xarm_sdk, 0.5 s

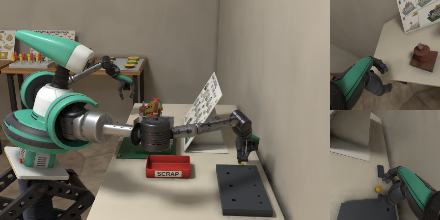R 687 -423 46, 1 2 -100, 89 46 2, 42, tips 15 18 125, 23 75 125, 6 75 125, -10 40 66, -22 39 59. L 561 350 115, 0 0 -100, -100 1 0, 38, tips 16 -20 124, 24 -73 126, 6 -73 125, -10 -40 66, -22 -40 59. Base. Camera -262 -1374 692, 50 80 -33, 85 -53 0
right.set_servo_cartesian([687.3, -423.3, 46.0, 179.0, -0.7, 117.4])
right.set_gripper_position(370)
right.move_thumb(15.1, 18.5, 124.5)
right.move_index(23.4, 75.2, 125.4)
right.move_middle(6.4, 75.3, 125.0)
right.move_ring(-9.7, 40.2, 65.9)
right.move_little(-21.5, 38.8, 59.4)
left.set_servo_cartesian([560.8, 350.0, 115.4, 179.8, -0.1, -90.8])
left.set_gripper_position(335)
left.move_thumb(15.6, -20.1, 124.2)
left.move_index(23.6, -73.1, 125.5)
left.move_middle(6.2, -72.8, 124.9)
left.move_ring(-9.7, -39.9, 66.0)
left.move_little(-21.6, -39.5, 59.1)
base.move(0.0, 0.0, 0.0)

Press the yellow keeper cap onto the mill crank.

right.set_servo_cartesian([687.6, -422.1, 19.6, 179.7, -0.4, 117.4])
right.set_gripper_position(318)
right.move_thumb(15.0, 23.0, 124.0)
right.move_index(23.4, 72.7, 125.4)
right.move_middle(6.4, 73.3, 125.0)
right.move_ring(-10.7, 40.2, 65.9)
right.move_little(-21.3, 38.7, 59.4)
left.move_thumb(15.5, -20.2, 124.2)
left.move_ring(-9.7, -39.8, 66.0)
left.move_little(-21.4, -39.5, 59.1)
